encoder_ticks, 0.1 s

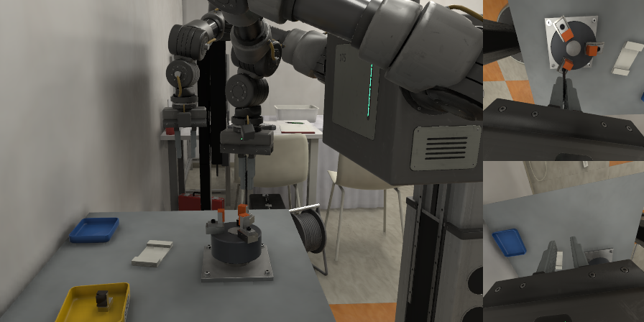R joints 118 43 -121 120 -71 12 -105, 460 -311 202, 0 0 -100, -100 3 0, 26. L joints 118 -22 -110 108 -54 16 -71, 327 -105 175, 0 1 -100, 94 -35 0, 4. Torso joints 725. Base. Camera 460 784 457, -13 -96 -25, -99 13 0
3394,2540,670,3409,1242,2189,852,26,3393,1803,797,3273,1439,2233,1243,4,725,0,0,2048

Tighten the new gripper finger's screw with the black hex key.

3394,2540,670,3409,1241,2190,851,26,3396,1803,795,3280,1444,2228,867,0,724,0,0,2048
